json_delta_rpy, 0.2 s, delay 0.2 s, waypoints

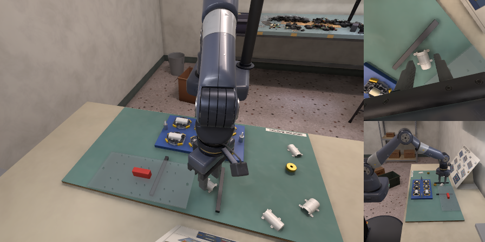R 643 85 45, 0 1 -100, 87 -50 0, 39. Base. Camera 938 105 476, -74 -22 -63, -27 96 -3

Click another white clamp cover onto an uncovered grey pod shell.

{"arm": {"position": {"x": 0.7, "y": -0.3, "z": -17.8}, "rotation": {"roll": -0.1, "pitch": 0.0, "yaw": 0.5}}, "base": {"forward": 0.1, "left": 0.0, "turn_left": 0.0}}
